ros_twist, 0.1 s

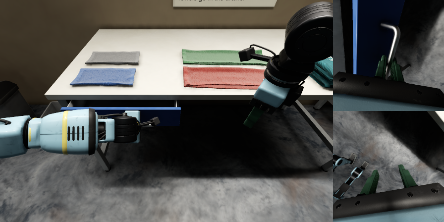R 497 -226 920, 8 1 -100, 77 -64 6, 51. L 635 119 709, 67 0 -74, -74 0 -67, 12. Base. Head 0 46. Camera 223 0 1218, 70 0 -72, 0 -100 0

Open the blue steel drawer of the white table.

right_twist: {linear: {x: 0.000, y: 0.000, z: 0.000}, angular: {x: 0.00, y: 0.00, z: 0.00}}
right_gripper: {position: 0.051}
left_twist: {linear: {x: -0.111, y: 0.000, z: 0.000}, angular: {x: 0.00, y: 0.00, z: 0.00}}
left_gripper: {position: 0.000}
cmd_vel: {linear: {x: 0.000, y: 0.000}, angular: {z: 0.00}}
head: {pan: 0.00, tilt: 0.00}
